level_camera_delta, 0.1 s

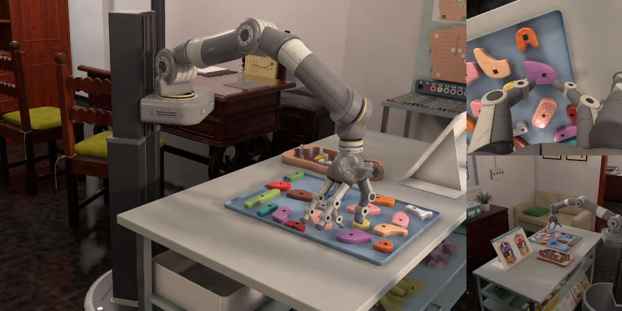R 322 566 1246, 7 99 -12, -86 0 -51, 34, tips 0 -30 176, 30 125 157, 0 28 178, -30 124 157. Base. Camera 1450, 1 31 95, 100 -4 0

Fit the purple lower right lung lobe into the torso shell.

R502513501500500500540t500478500i500500500m500522500r500500500 B500500500
